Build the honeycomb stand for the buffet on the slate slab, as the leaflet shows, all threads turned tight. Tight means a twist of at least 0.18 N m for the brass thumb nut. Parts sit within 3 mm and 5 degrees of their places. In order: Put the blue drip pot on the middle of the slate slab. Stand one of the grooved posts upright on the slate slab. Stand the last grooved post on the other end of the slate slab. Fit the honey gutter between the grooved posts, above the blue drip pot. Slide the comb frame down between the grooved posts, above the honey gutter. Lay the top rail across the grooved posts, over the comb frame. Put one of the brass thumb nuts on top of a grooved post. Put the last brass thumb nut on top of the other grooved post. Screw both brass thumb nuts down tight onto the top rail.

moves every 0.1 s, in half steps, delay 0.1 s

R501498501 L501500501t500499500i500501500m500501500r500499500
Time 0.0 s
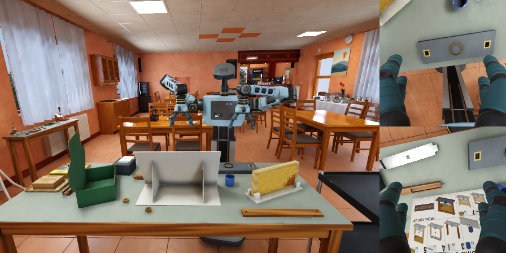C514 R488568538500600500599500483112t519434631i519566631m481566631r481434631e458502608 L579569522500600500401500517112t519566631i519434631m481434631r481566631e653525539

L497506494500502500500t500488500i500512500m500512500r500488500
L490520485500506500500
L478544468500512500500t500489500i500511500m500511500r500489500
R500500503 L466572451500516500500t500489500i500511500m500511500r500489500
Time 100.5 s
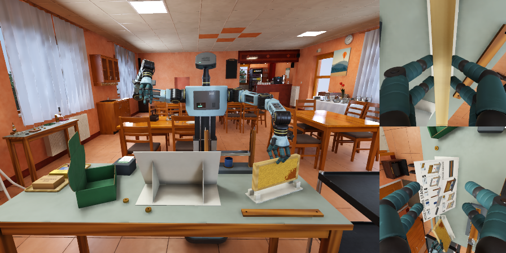C514 R437527524499590456501544590063t519460631i519539631m481539631r481461631e405522602 L615600474500600499539499408018t518517630i519482631m481482631r481517631e622535550

hold
hold
hold
hold
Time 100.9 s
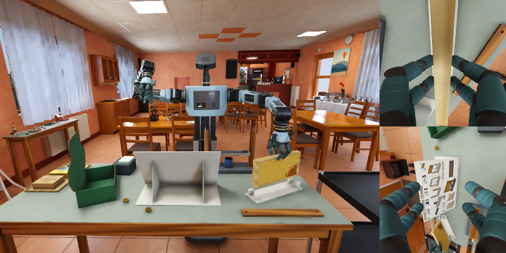C514 R437527523499590456501544590063t519460631i519539631m481539631r481461631e405522602 L615596473500600500540500408018t518517630i519482631m481482631r481517631e622533550

L492476514
L484458526500504500500
L469430545500508500500
L456408563500510500500
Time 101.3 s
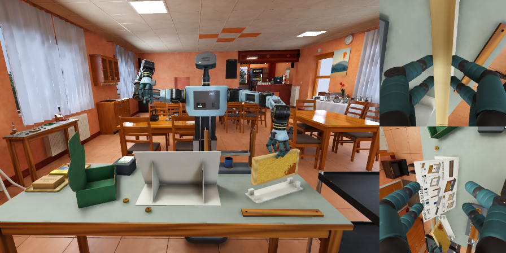C514 R437527523499590456501544590063t519460631i519539631m481539631r481461631e405522602 L614593475500600500539500408018t518517630i519482631m481482631r481517631e624532551

L443392581501514501500
L432384592501516501500
L428380597501518501500
L426378598501518501500
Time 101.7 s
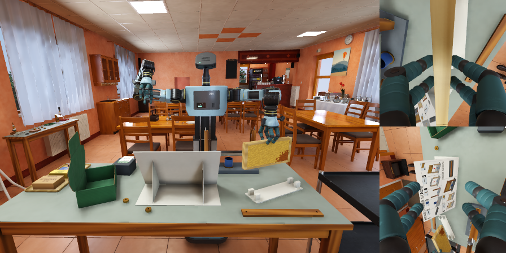C514 R437527524499590456501544590063t519460631i519539631m481539631r481461631e405522602 L603575489500600499530499405018t518517630i519482631m481482631r481517631e636523559

L426378598503518500500
L428378600504518501500
L428380600504518501500e502454513
L428380600504518501500e495452509
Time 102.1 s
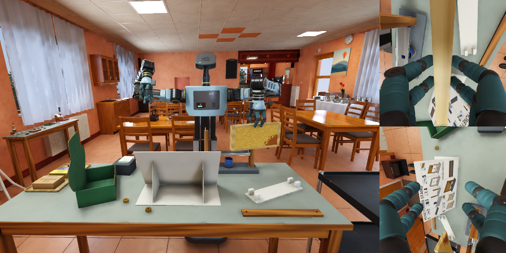C514 R437527523499590456501544590063t519460631i519539631m481539631r481461631e405522602 L591556505500600500521500402018t518517630i519482631m481482631r481517631e638517563

L426382601501518501500e489448506
L424388604501518501500e483440506
L421398607503518500500e479434508
L421414607503518500500e476430511
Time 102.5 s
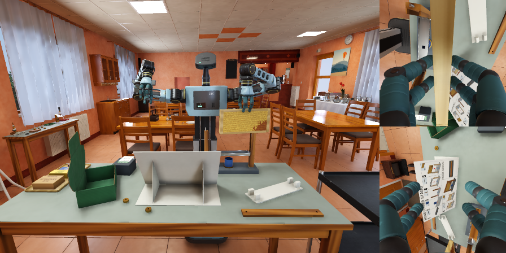C514 R437527523499590456501544590063t519460631i519539631m481539631r481461631e405522602 L580540519500600500512500401018t518517630i519482631m481482631r481517631e637511564

L428442600503518500500e478444509
L436474588503516500500e482462505
L452508568504512501500e490486499
L467534549503508503500e498502496
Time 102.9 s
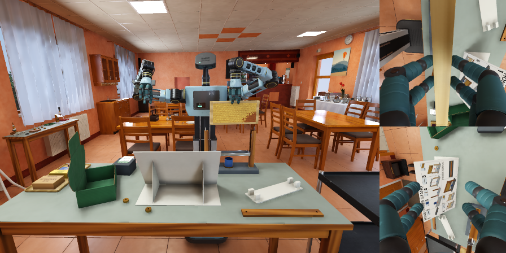C514 R436527524500590456501544590063t519460631i519539631m481539631r481461631e405522602 L568533534500600500502500400018t518517630i519482631m481482631r481517631e634501566

L481544529501506501500e503512494
L491542516e504514496
L496526510e503510497
L499510507t500478490i500536478e501504499
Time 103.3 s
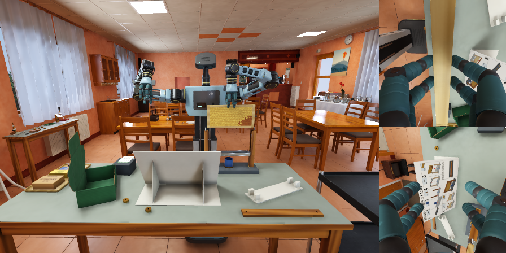C514 R437527523499590456501544590063t519460631i519539631m481539631r481461631e405522602 L565540538500600501499501400018t518517630i519482631m481482631r481517631e634502565

hold
hold
hold
hold
L501496501
